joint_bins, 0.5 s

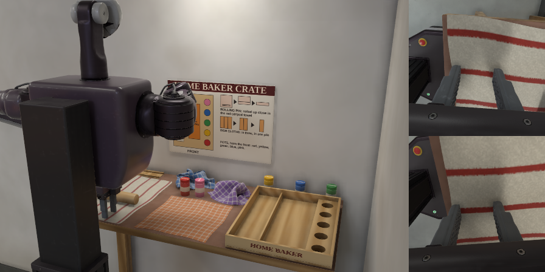R joints 90 -19 -115 101 -66 -5 120, 230 120 20, 0 0 -100, 100 -1 0, 40. L joints 90 94 -126 137 -64 -25 36, 231 321 20, 0 0 -100, 100 -2 0, 40. Torso joints 781. Base. Camera -828 -661 672, 89 35 -28, 37 -93 0

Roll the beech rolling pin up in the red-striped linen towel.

128 128 127 127 128 128 128 93 127 126 127 126 131 127 127 93 128 128 128 128
